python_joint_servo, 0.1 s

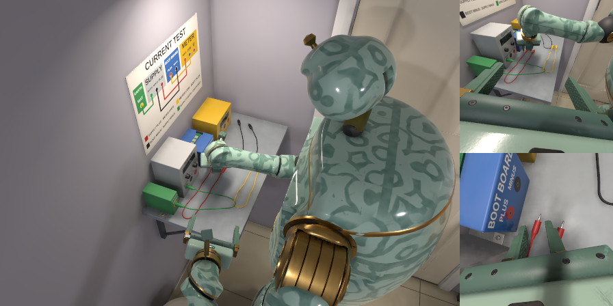R joints 12 4 -17 95 11 -111 115, 452 -266 24, 31 -46 -83, -89 -44 -9, 31. L joints 7 57 -45 133 -107 26 -62, 296 69 190, 27 -91 -32, -95 -21 -21, 110. Torso joints 439. Base. Camera 67 514 993, 26 -64 -72, -93 -38 0
right.servo_j([0.202, 0.073, -0.298, 1.663, 0.190, -1.946, 2.011])
right.gripper.move(0.031)
left.servo_j([0.125, 1.001, -0.783, 2.324, -1.863, 0.448, -1.077])
left.gripper.move(0.110)
torso.move(0.439)
base.move(0.000, 0.000, 0.000)

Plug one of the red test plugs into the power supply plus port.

right.servo_j([0.202, 0.078, -0.305, 1.646, 0.186, -1.923, 2.013])
left.servo_j([0.125, 1.001, -0.783, 2.324, -1.862, 0.448, -1.079])
